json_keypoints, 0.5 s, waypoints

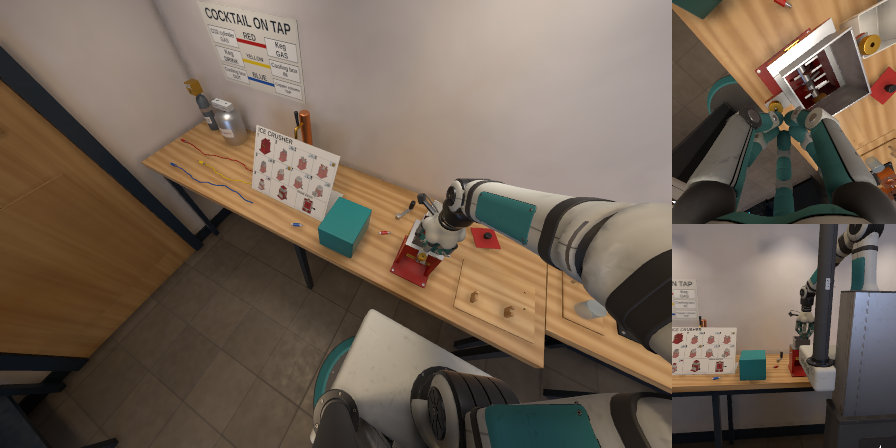R 421 136 251, 13 0 -99, 5 -100 1, 13, tips 0 -14 146, 14 -4 147, 8 11 146, -8 11 147, -13 -5 147. Base. Camera 2 223 840, 48 28 -83, 50 -87 0
{"arm": {"points": [405.5, 135.8, 370.1, 420.6, 151.7, 251.0, 422.1, 119.3, 251.3], "thumb": [0.0, -14.4, 146.3], "index": [13.7, -4.4, 146.5], "middle": [8.5, 11.3, 146.3], "ring": [-8.5, 11.4, 146.7], "little": [-13.3, -4.9, 146.5]}, "base": [0.0, 0.0, 0.000]}

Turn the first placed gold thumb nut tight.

{"arm": {"points": [440.0, 135.1, 370.7, 440.0, 147.3, 250.2, 461.0, 122.6, 252.1], "thumb": [0.0, -14.8, 146.9], "index": [14.1, -4.3, 146.6], "middle": [8.7, 11.2, 147.0], "ring": [-8.4, 11.5, 146.3], "little": [-13.0, -5.5, 146.4]}, "base": [0.0, -0.1, 0.000]}
